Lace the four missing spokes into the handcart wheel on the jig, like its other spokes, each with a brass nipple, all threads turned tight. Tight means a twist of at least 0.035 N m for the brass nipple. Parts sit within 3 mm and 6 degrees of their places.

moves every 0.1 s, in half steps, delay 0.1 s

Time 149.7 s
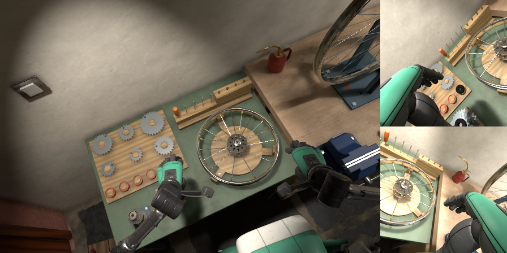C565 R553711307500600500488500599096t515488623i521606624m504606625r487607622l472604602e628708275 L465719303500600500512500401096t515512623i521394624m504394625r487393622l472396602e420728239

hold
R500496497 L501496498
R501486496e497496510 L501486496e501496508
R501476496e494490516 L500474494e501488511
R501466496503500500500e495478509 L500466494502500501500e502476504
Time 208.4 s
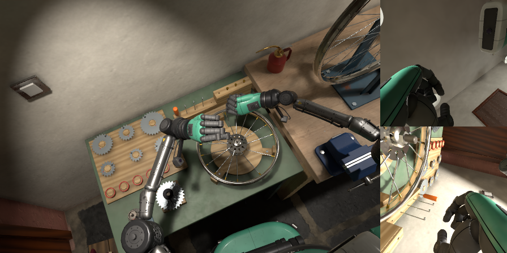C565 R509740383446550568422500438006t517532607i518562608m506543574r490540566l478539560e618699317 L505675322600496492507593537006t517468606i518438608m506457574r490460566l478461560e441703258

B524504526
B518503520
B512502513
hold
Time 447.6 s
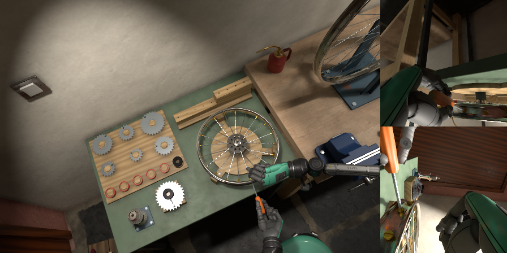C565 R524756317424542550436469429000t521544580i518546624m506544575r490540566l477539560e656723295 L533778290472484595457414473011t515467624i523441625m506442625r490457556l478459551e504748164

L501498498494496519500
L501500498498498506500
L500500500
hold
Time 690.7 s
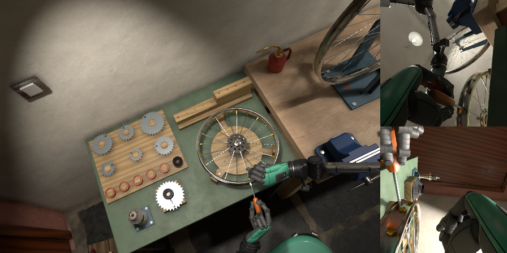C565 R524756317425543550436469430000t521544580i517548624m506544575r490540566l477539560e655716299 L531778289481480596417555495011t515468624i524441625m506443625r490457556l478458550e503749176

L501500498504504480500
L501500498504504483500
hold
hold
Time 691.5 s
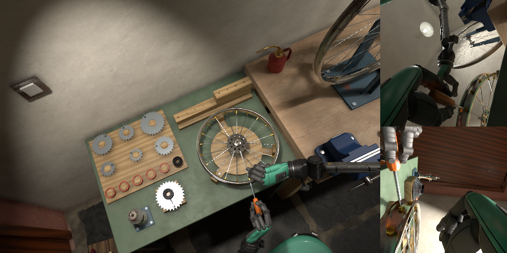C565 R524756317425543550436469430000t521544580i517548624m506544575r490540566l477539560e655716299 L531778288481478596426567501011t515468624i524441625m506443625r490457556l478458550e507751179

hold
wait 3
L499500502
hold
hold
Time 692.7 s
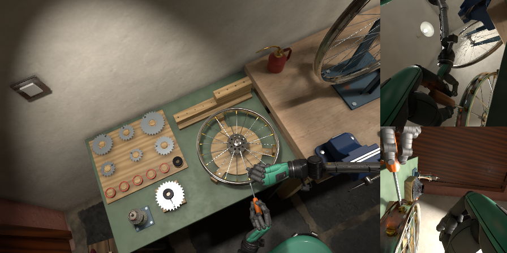C565 R524756317425543550436469430000t521544580i517548624m506544575r490540566l477539560e655716299 L531778289480477595426567501011t515468624i524441625m506443625r490457556l478458550e508751180

L502500501499500504500
hold
L500498500500500503500
L499498502499498507500
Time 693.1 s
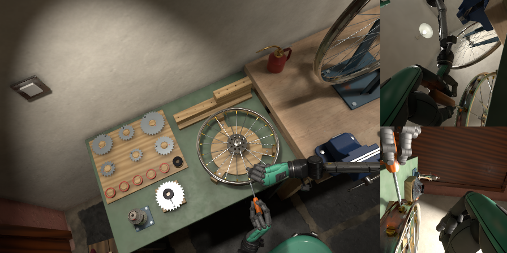C565 R524756317425543550436469430000t521544580i517548624m506544575r490540566l477539560e655716299 L531778289481477595424566501011t515468624i524441625m506443625r490457556l478458550e507751180

L499498502498498511500
L500498500496496517500
L500498500495496522500
L500498500495496515500t503480493m500505498
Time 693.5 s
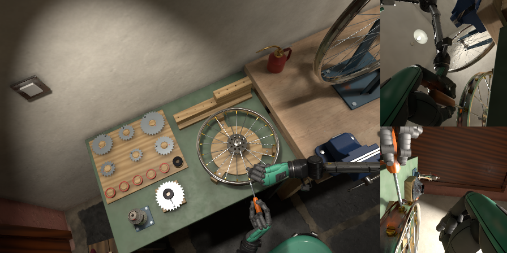C565 R524756317425543550436469430000t521544580i517548624m506544575r490540566l477539560e655716299 L531778289481477595418557498011t515468624i524441625m506443625r490457556l478458550e506750178

hold
hold
hold
L500500500496496520500
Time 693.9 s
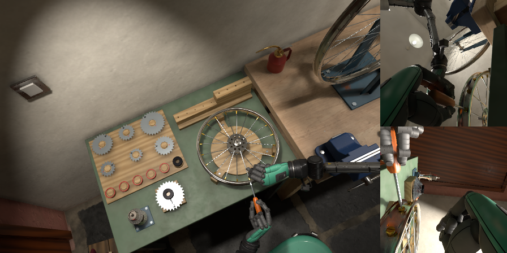C565 R524756317425543550436469430000t521544580i517548624m506544575r490540566l477539560e655716299 L531778289481477595416554496011t515468624i524441625m506443625r490457556l478458550e504749177

L502498501490490542500
L503496500483484562500
L504496501478478578500e466472450
L504496501475478587500
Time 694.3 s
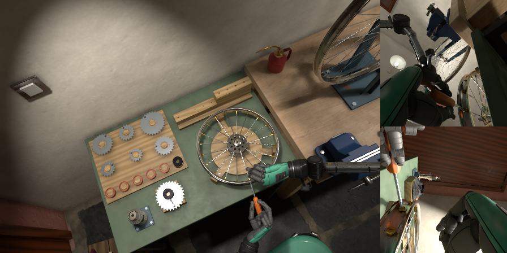C565 R524756317425543550436469430000t521544580i517548624m506544575r490540566l477539560e655716299 L531778289480479596403519484011t515468624i524441625m506443625r490457556l478458550e500747171

L503498500476480590500
L503500500474482591500
L503500500474482591500
L503500500476482590500
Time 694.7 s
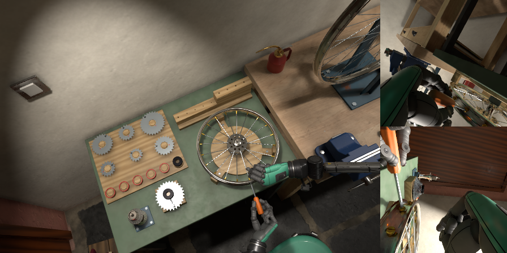C565 R524756317425543550436469430000t521544580i517548624m506544575r490540566l477539560e655716299 L532777290478482596417451472011t515468624i524441625m506443625r490457556l478458550e500745161

L500502500476482590500
L500502500474480591500
L500502500474478591500
L500500500476478590500
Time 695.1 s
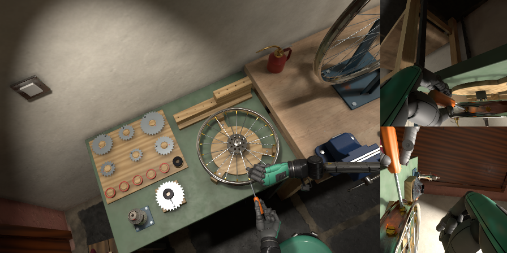C565 R524756317425543550436469430000t521544580i517548624m506544575r490540566l477539560e655716299 L532778290477484596472407478011t515468624i524441625m506443625r490457556l478458550e516754158

L503502500476480590500e569526533
L504502501476480590500
L504502501477480591500
L504502501477482591500
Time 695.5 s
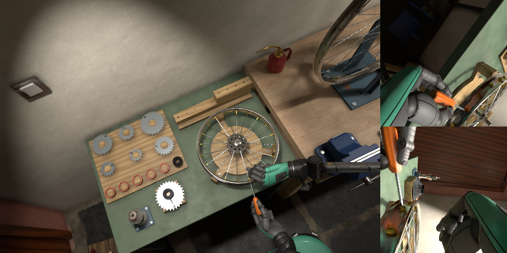C565 R524756317425543550436469430000t521544580i517548624m506544575r490540566l477539560e655716299 L531778289474485595531405494011t515468624i524441625m506443625r490457556l478458550e530760164

L506502502477482588500
L504500501481484571500
L504500501487488549500
L503502497495496522500
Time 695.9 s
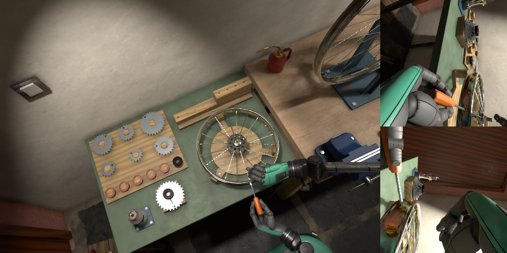C565 R524756317425543550436469430000t521544580i517548624m506544575r490540566l477539560e655716299 L531778289471483594583446516011t515468624i524441625m506443625r490457556l478458550e535761174

L502502491501500498500
L503502490503502490500
L502502491503502487500
L502502494505504478500
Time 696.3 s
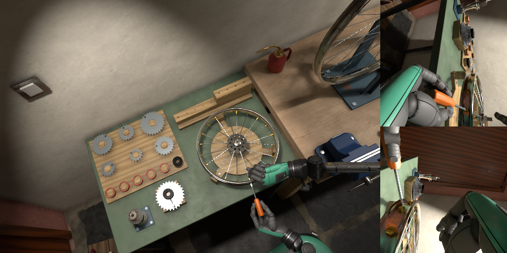C565 R524756317425543550436469430000t521544580i517548624m506544575r490540566l477539560e655716299 L532778288471483594583447516011t515468624i524441625m506443625r490457556l478458550e535761174

L503500497509508465500
L501500498517514441500
L498500499522518416500
L498498499526520406500
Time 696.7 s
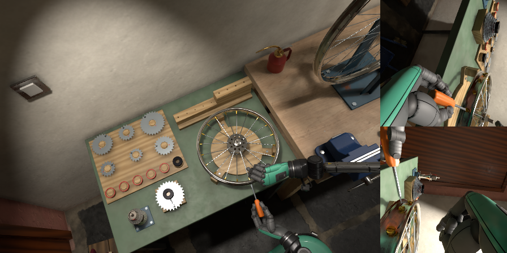C565 R524756317425543550436469430000t521544580i517548624m506544575r490540566l477539560e655716299 L532779287472484595560420504011t515468624i524441625m506443625r490457556l478458550e534761169

L501496498525520403500
L500498500527522402500
L500498500527522402500
L498498499525522403500
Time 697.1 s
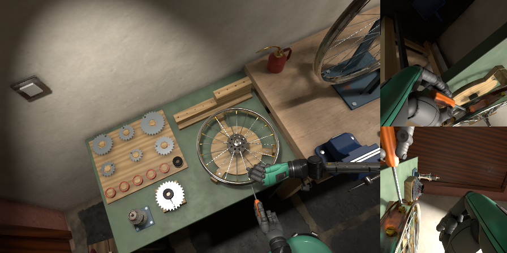C565 R524756317425543550436469430000t521544580i517548624m506544575r490540566l477539560e655716299 L533779287475484596490402481011t515468624i524441625m506443625r490457556l478458550e525758159

L500498500525522403500
L497498500525522403500
L494500500527520402500
L492502501527520402500
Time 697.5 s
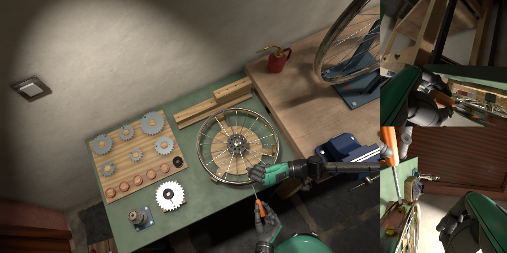C565 R524756317425543550436469430000t521544580i517548624m506544575r490540566l477539560e655716299 L533778287478483596432432473011t515468624i524441625m506443625r490457556l478458550e508749156

L492504501527520404500
L492504501526522406500
L496502499527524404500
L496500499527526404500
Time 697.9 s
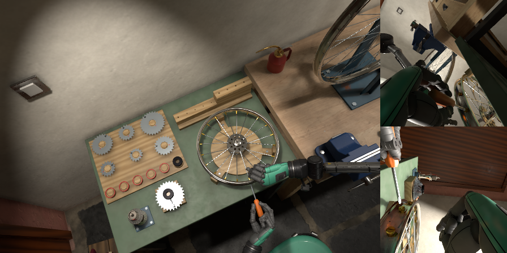C565 R524756317425543550436469430000t521544580i517548624m506544575r490540566l477539560e655716299 L532779287479481596402511481011t515468624i524441625m506443625r490457556l478458550e498744165

L497500500527524410500t504480493i497514494m500505497
L499500502519516438500
L500500503509508468500
L502498501503502487500
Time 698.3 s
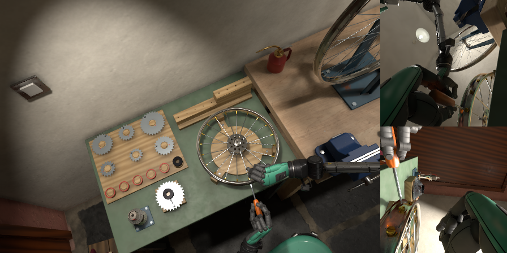C565 R524756317425543550436469430000t521544580i517548624m506544575r490540566l477539560e655716299 L531779287481477595422563500011t515468624i524441625m506443625r490457556l478458550e506751177

hold
hold
hold
L499498504498500499500
L498498509495500496500
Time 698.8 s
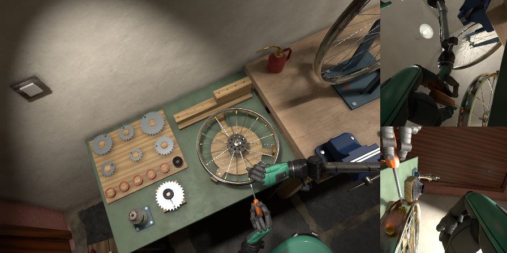C565 R524756317425543550436469430000t521544580i517548624m506544575r490540566l477539560e655716299 L531778287481477595424565501011t515468624i524441625m506443625r490457556l478458550e507751178

hold
hold
L500498500
hold
hold
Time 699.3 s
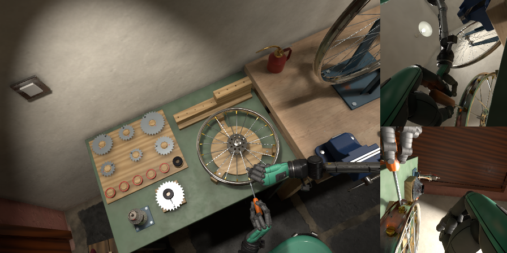C565 R524756317425543550436469430000t521544580i517548624m506544575r490540566l477539560e655716299 L531778289481479596426567500011t515468624i524441625m506443625r490457556l478458550e507751178

L500500500500502500500
hold
hold
L500498497500498503500
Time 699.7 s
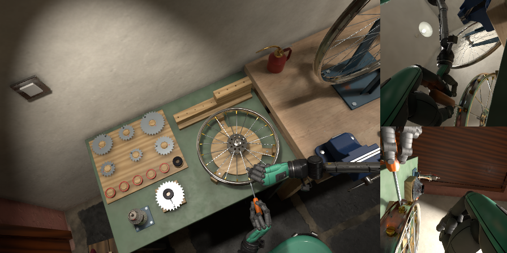C565 R524756317425543550436469430000t521544580i517548624m506544575r490540566l477539560e655716299 L531778289481479596426567500011t515468624i524441625m506443625r490457556l478458550e507751178

hold
hold
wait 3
L503498500499500502500
hold
